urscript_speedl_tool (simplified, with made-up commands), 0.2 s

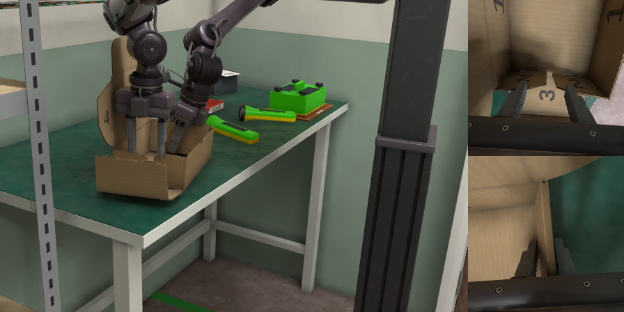R -127 432 1281, -33 94 7, 22 1 97, 22. L -165 371 1077, -1 100 0, 97 1 -23, 52. Base. Camera 458, 1 33 94, 100 -4 0

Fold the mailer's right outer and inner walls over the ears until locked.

right: speedl(in_tool([-0.002, 0.001, 0.001, 0.01, 0.01, 0.00]), a=5)
right: rq_move(255)
left: speedl(in_tool([0.000, 0.000, 0.000, 0.00, 0.00, 0.00]), a=5)
left: rq_move(128)
set_base([0.000, 0.000, 0.00])
